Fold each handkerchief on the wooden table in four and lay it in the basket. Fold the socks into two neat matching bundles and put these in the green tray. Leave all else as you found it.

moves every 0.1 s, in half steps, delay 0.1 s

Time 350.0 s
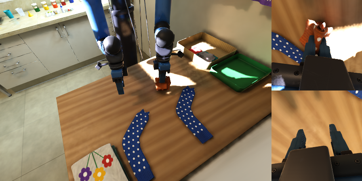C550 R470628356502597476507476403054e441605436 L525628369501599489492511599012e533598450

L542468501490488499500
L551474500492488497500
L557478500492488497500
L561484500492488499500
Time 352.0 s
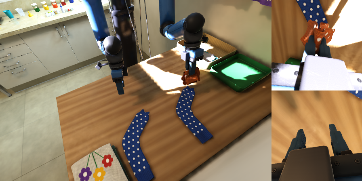C550 R470628356502597476507476403054e441605436 L561618369511597476459526587012e542599453

L577498505495464496500
L575496508495464496500
L574496512497462497500
L573498516497462497500
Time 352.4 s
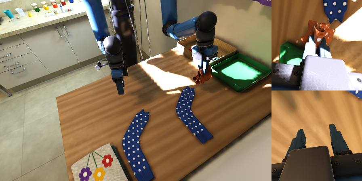C550 R470628356502597476507476403054e441605436 L578618370519596478437529572012e546598452

L573500522497462497500
L571500526497462495500
L569500526498462493500
L569500526497464495500
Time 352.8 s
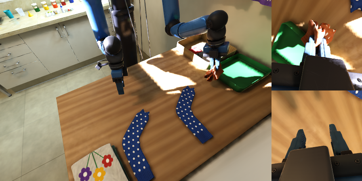C550 R470628356502597476507476403054e441605436 L594618375528595483420533551011e550598452

L569500527497464495500
L569502527498462493500
L570502530498462493500
L571502532497462495500
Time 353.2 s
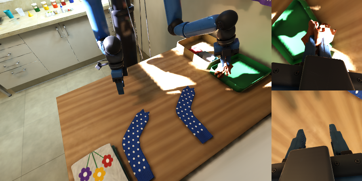C550 R470628356502597476507476403054e441605436 L610619381535593490411537527011e554597452

L571502532497464495500
L575502534498464493500
L576504536499464491500
L577508541501464490500
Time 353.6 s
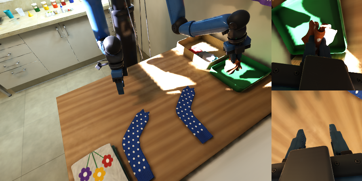C550 R470628356502597476507476403054e441605436 L626619389541591499409541501011e560595451

L578508543502464488500
L576510544502466488500
L573510541501468490500
L562508536501474492500
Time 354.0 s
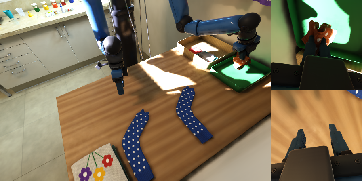C550 R470628356502597476507476403054e441605436 L643622398546588512415548478011e566593451

L551508530501478492500
L538506525502482494500
L526504517501488496500
L514500509
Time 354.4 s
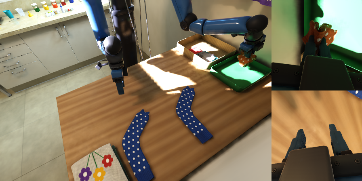C550 R470628356502597476507476403054e441605436 L654624405548585521421552466011e572590450

hold
hold
hold
L500500500
hold
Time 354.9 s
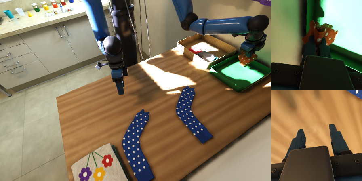C550 R470628356502597476507476403054e441605436 L655624405548585521422552466011e573589450

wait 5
L500498500501498498500
hold
hold
L501502504
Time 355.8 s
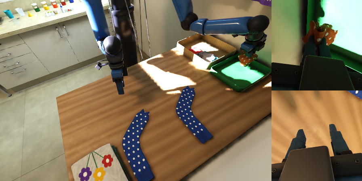C550 R470628356502597476507476403054e441605436 L655624405548585522422553466011e573589449

L504502508499498497500
L508504513501496496500
L511506516501494496500
L511508518502494494500
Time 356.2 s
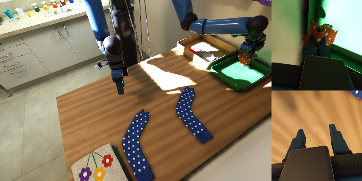C550 R470628356502597476507476403054e441605436 L656624407549584523424554465011e572590450

L510512520503494492500
L509516516503494492500
L505518510503494492500
L500522506503496492500
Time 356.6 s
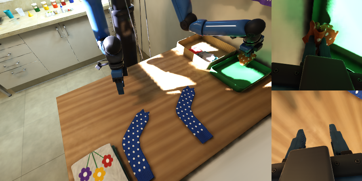C550 R470628356502597476507476403054e441605436 L658627411552581526427558463011e572591451

L497526503503498492500
L494526498502500494500
L491522495502500494500
L485516493
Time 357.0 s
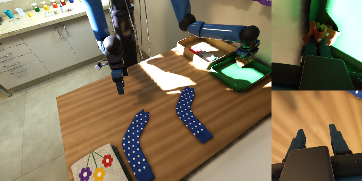C550 R470628356502597476507476403054e441605436 L658633411555578529431562463011e570592452

L480514491501498496500
L476514490
L475514487501500496500
L477514488501500496500
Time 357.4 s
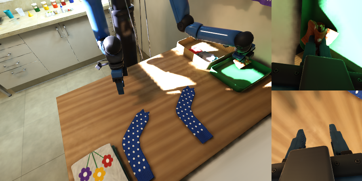C550 R470628356502597476507476403054e441605436 L654636409557577530433564464011e568593452

L479514489501500496500
L479512489501500496500
L479512489503500497500
L479514489501498496500
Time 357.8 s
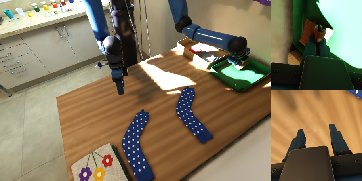C550 R470628356502597476507476403054e441605436 L649639407559575531434567465011e565594451

L479512489501498496500
L480512491
L484510492501500498500
L489506494
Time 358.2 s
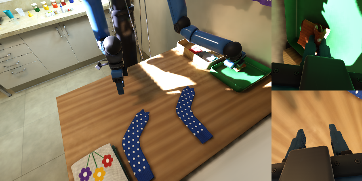C550 R470628356502597476507476403054e441605436 L644642404560573532435568466011e563594450

L491504495501500498500
hold
hold
L499500502
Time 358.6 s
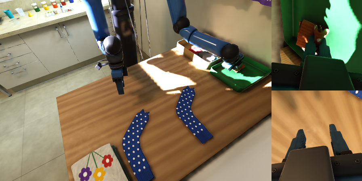C550 R470628356502597476507476403054e441605436 L642644403561572532436569467011e562594450

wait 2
L500498500500500500513
hold
L498498499
hold
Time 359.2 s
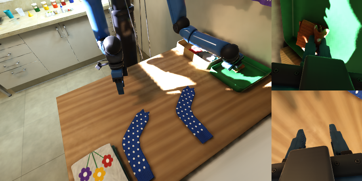C550 R470628356502597476507476403054e441605436 L642644403561572532436569467017e562594450

L500500500501500498512
L498500499
L498498499
L498496499
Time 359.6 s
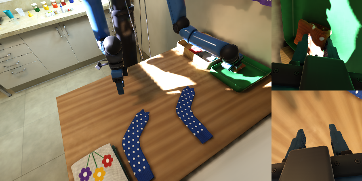C550 R470628356502597476507476403054e441605436 L642644403562572532436570467036e561594450

hold
L498498499
L496498499
L492496497
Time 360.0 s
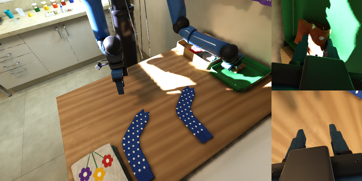C550 R470628356502597476507476403054e441605436 L641643403562572532436570467036e561594450

L487496494
L482494492
L479490489499500502500
L477482488497500503500
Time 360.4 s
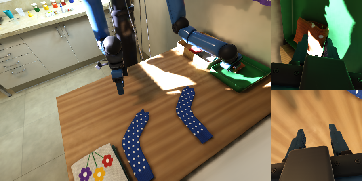C550 R470628356502597476507476403054e441605436 L639642401562572532436570467036e560594450

L479476489496500505500
L480472489497500508500
L482470490497500509509
L484472490495504509500
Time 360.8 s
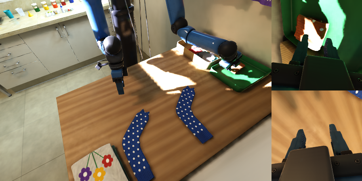C550 R470628356502597476507476403054e441605436 L634637399559575531434566465036e559595450

L485476489495508509500
L484478490497510509500
L484478490497510508500
L486480491497510508500
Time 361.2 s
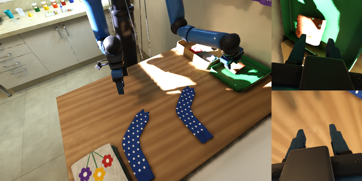C550 R470628356502597476507476403054e441605436 L630632396555580525427560467045e558595450

L486482491497510509500
L486484491497510509500
L487484494497510508500
L488486492497510508500
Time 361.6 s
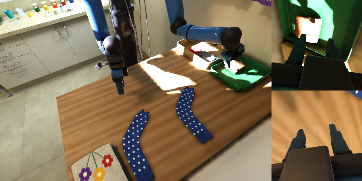C550 R470628356502597476507476403054e441605436 L627628394551584519421555472045e558595451

L490488492497510509500
L491490495497508508500
L491492495498506506500
L493494496499506504500
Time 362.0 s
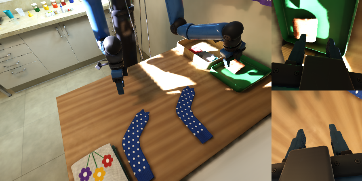C550 R470628356502597476507476403054e441605436 L625625393547587514416549476045e558595451

L497496497499504504500
hold
hold
L498500499500500500505
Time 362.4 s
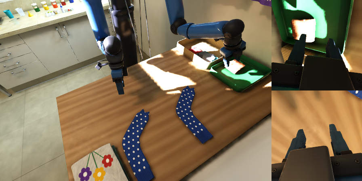C550 R470628356502597476507476403054e441605436 L624624392545588511414547478045e558595451

R502498494 L493500496499504502500
R502496488 L486498491499510502500
R503494484 L480496485501516503500
R504494480497500501500 L473496480501520504500
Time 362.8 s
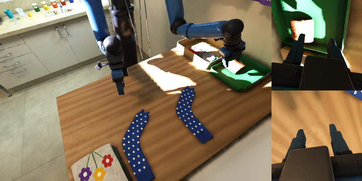C550 R470628354502597476507476403054e442605435 L622624391545589510413546481050e558596451

R505494472497502501500 L467494474500524506500
R507492467498502499500 L460494470501528509500
R508490465498502499500 L455494466501532509500
R509490461 L452494461501534509500
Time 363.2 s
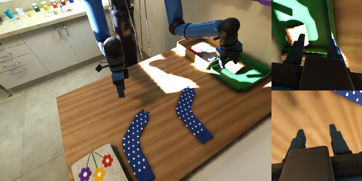C550 R472626348502597475506475403054e444605430 L615623385542591502409542498050e556596451

R510492459498502499500 L450494460501534509500
R510494459 L448494459499536508500
R507496460498502499500 L448496461499536510500
R507496460 L448498461501536511504
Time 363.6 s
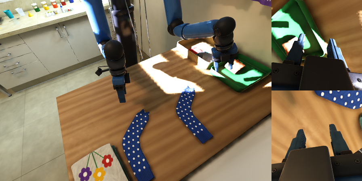C550 R474625340501597474504474404054e447603422 L604622376535593493410536523050e553596449

R507496460502502501500 L450500460503536509500
R509498461504502501500 L448500459504536508500
R509498461504502499500 L448500459504536508500
R507498460504502499500 L448500459506536506500
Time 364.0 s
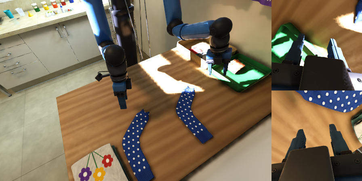C550 R476624331501597475503475403054e450601413 L593622368526596486417529548054e552594446

R505498460504502499500 L450500460506534506500
R507498460504502499500 L450500460506534506500
R509498461504502499500 L450500460506536506500
R509500461504502501500 L448500459506536506500
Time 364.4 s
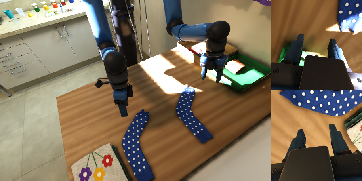C550 R477624322501598479502479402054e452597404 L581622358517597485432523570054e550591440

R507500460506502502500 L450500460506536508500
R507498460506502500500 L450500460506536508500
R506498462509502499500 L452500461507536504500
R506500462511502499500 L451502463508536503500
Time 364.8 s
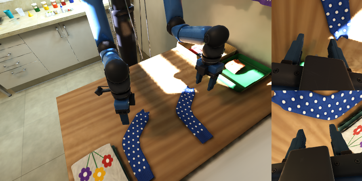C550 R479624313500599484500484401054e455591394 L570622349508599487453515587054e549586432

R506500462511502499500 L451504463509534503500
R508500463511502499500 L453504463509534503500
R508500465509502499500 L458504467509532503500
R505500468509502499500 L463504471509528503500
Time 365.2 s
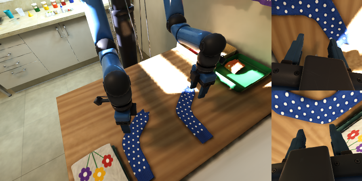C550 R481625304500600493499493400054e457583383 L559623341503600493478508597054e546579423

R505502474508502501500 L468504475508524503500
R503500478506500500500 L474504478504520501500
R503500484504500499500 L480502485504516501500
R501498490 L485500489502512501500
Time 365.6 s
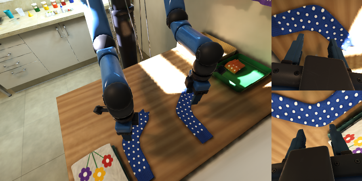C550 R482625298500600499498499400054e459574375 L552625335500600499497501600054e544570415

R502498494
R501498498500500500500 L498500499500502500500
hold
L500498500
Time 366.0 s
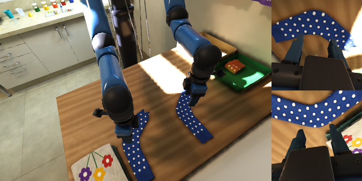C550 R482625296500600500497500400054e459571373 L550625333500600500503500600054e543567413

R499502502 L500500500
R499510502e500512500 L500510500e500510500
R500526500e500526500 L500526500e500526500
R500540500e500538500 L499540502e500538500
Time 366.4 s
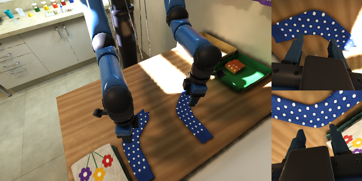C550 R482626296500600500497500400054e459572373 L550626333500600500503500600054e543568413

R500546500e500540500 L500546500e500540500
R500546500e500540500 L500546500e500540500
R500538500e500540500 L500538500e500540500
R500524500e500538500 L499524502e500538500
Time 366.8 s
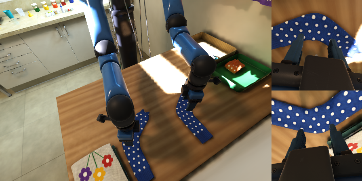C550 R482636296500600500497500400054e459581373 L550636333500600500503500600054e543577413

hold
hold
hold
hold
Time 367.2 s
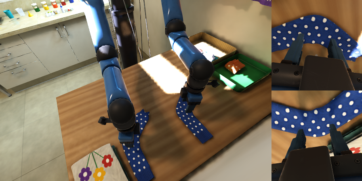C550 R482639296500600500497500400054e459586373 L550639333500600500503500600054e543581413

hold
R501508503 L503510499
R501518503 L503518499
R501524503 L503524499
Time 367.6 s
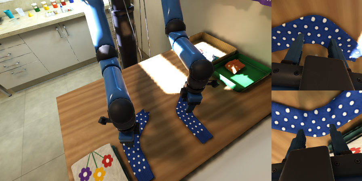C550 R482640296500600500497500400054e459586373 L550640333500600500503500600054e543581413

R502526501 L503528499
R501530503 L502530501
R502528501 L502528501
R499526502 L500526500
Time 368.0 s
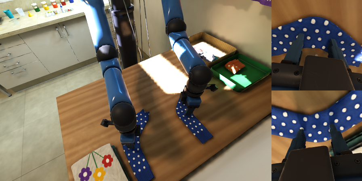C550 R482646297500600500497500400054e460586373 L551646333500600500503500600054e544580412

R500520500 L500520500
L500510500
hold
R499504502
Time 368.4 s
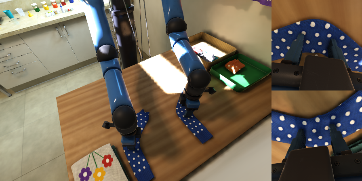C550 R483650297500600500497500400054e460586373 L551650333500600500503500600054e544579412

R500504500500500500493 L500504500501498498493
hold
L499502502500500500500
R499504502500500500504
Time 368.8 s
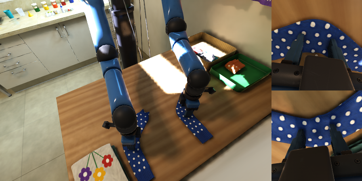C550 R483650297500600500497500400054e460586373 L551650333500600500502500600048e544579412

L500504500
hold
hold
R500504500502500501494 L500502500500500500494
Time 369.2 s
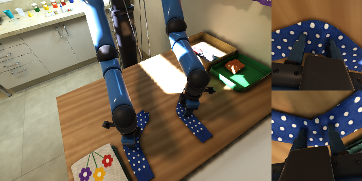C550 R483650297500600499497499400048e460586373 L551650333500600500502500600047e544579412

hold
R500502500500500500494
hold
hold
